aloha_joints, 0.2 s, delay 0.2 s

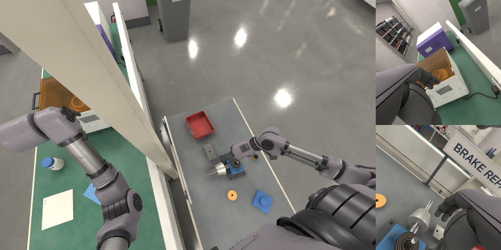R joints -38 53 122 78 -55 -70, 224 -330 160, 0 2 -100, 18 98 2, 61, tips 15 9 125, 24 85 126, 5 85 125, -11 40 66, -27 38 59. L joints 37 -10 99 -10 -99 -2, 607 214 428, 0 0 -100, -100 0 0, 96, tips 15 12 123, 26 -105 124, 5 -106 125, -16 -106 122, -40 -102 103. Torso joints 675. Base. Head -30 66. Camera 211 -30 945, 35 -20 -91, -50 -87 0
[0.642, -0.172, 1.728, -0.173, -1.723, -0.027, 1.00, 0.015, 0.012, 0.123, 0.026, -0.105, 0.124, 0.005, -0.106, 0.125, -0.016, -0.106, 0.122, -0.040, -0.102, 0.103, -0.665, 0.929, 2.125, 1.365, -0.963, -1.226, 0.63, 0.015, 0.009, 0.125, 0.024, 0.085, 0.126, 0.005, 0.085, 0.125, -0.011, 0.040, 0.066, -0.027, 0.038, 0.059, 0.675, 0.000, 0.000, 0.000, -0.524, 1.152]

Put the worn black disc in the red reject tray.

[0.642, -0.173, 1.729, -0.175, -1.722, -0.027, 1.00, 0.015, 0.012, 0.123, 0.026, -0.105, 0.124, 0.005, -0.106, 0.125, -0.016, -0.106, 0.122, -0.040, -0.102, 0.103, -0.664, 0.832, 1.998, 1.376, -0.982, -1.389, 0.63, 0.015, 0.009, 0.125, 0.024, 0.085, 0.126, 0.005, 0.085, 0.125, -0.012, 0.041, 0.065, -0.027, 0.038, 0.059, 0.675, 0.000, 0.000, 0.000, -0.523, 1.151]
